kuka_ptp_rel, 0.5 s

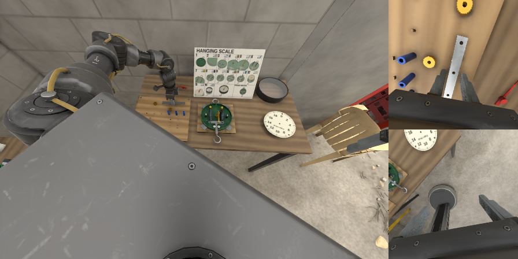R joints -32 146 36 127 -52 28 170, 422 -301 408, 0 0 -100, 0 -100 0, 110. L joints 70 52 -104 75 -58 -4 55, 495 477 26, 0 0 -100, 85 53 0, 32. Torso joints 897. Base. Head 34 63. Camera 102 36 725, 37 26 -89, 56 -83 0

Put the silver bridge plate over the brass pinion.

L: PTP_REL {A1 -0.51, A2 -0.40, A3 0.14, A4 -0.84, A5 0.35, A6 0.14, A7 -0.38}
L: GRIP(0.0)
